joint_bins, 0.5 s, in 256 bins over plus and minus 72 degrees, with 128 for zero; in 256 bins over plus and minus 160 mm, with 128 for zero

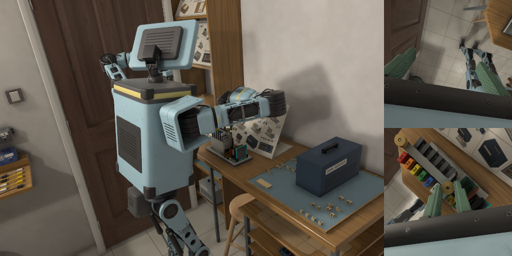R joints 105 32 -101 123 -110 62 -133, 397 -32 176, 29 34 -90, 76 -65 0, 22. L joints 13 118 11 119 121 -88 31, 312 410 348, 0 0 -100, 0 -100 0, 110. Torso joints 508. Base. Camera -553 -1092 791, 52 76 -39, 80 -60 -12

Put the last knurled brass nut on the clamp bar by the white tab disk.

127 128 127 128 124 127 129 0 128 128 128 128 128 128 128 255 128 128 128 128
